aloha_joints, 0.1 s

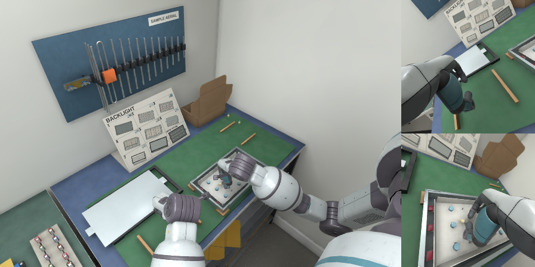R joints 20 12 -25 119 -17 -103 54, 572 -135 882, 0 1 -100, 82 -57 0, 3, tips 24 41 132, 27 74 134, 9 55 82. L joints 29 39 -29 127 21 -88 43, 575 183 950, 0 -1 -100, -100 1 0, 16, tips 24 -33 133, 26 -84 135, 8 -55 93. Torso joints 550. Base. Camera 162 448 1783, 52 -54 -65, -71 -70 1
[0.506, 0.674, -0.512, 2.209, 0.366, -1.540, 0.746, 0.13, 0.024, -0.033, 0.133, 0.026, -0.084, 0.135, 0.008, -0.055, 0.093, 0.355, 0.206, -0.440, 2.080, -0.301, -1.792, 0.945, 0.03, 0.024, 0.041, 0.132, 0.027, 0.074, 0.134, 0.009, 0.055, 0.082, 0.550, 0.000, 0.000, 0.000]

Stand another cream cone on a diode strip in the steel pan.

[0.505, 0.674, -0.512, 2.208, 0.366, -1.539, 0.746, 0.13, 0.024, -0.033, 0.133, 0.025, -0.083, 0.135, 0.008, -0.054, 0.093, 0.361, 0.209, -0.430, 2.108, -0.296, -1.823, 0.927, 0.05, 0.024, 0.040, 0.133, 0.027, 0.076, 0.135, 0.009, 0.055, 0.089, 0.550, 0.000, 0.000, 0.000]
